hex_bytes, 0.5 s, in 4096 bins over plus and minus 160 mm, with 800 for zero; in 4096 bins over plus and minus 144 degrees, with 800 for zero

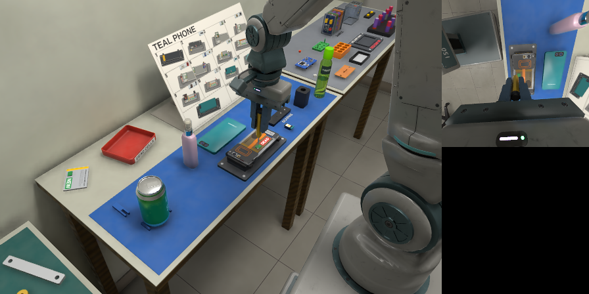R 91 494 633, 0 100 0, -80 0 60, 14. Base. Camera 1359, 0 67 75, 100 0 0

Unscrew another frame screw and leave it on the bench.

5678C67637FE804A24FFF800800800
